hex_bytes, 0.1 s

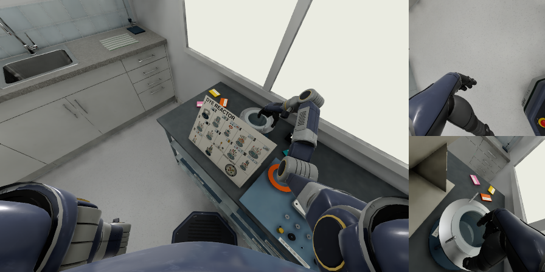R 336 580 502, 1 100 -2, -62 2 78, 50, tips 15 3 124, 15 92 126, 6 44 74, -10 40 66, -22 39 60. L -467 976 -59, 43 81 -40, 71 -57 -41, 96, tips 15 12 123, 21 -106 124, 4 -106 125, -13 -107 122, -28 -104 102. Base. Camera 1550, 0 82 57, 100 0 0

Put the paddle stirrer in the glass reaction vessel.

8086D27E57FD7FD8B99E68008488008007AE7F8800800800800800800800800800800800800800800800000800800800800800800800800800800800800800800800800800800
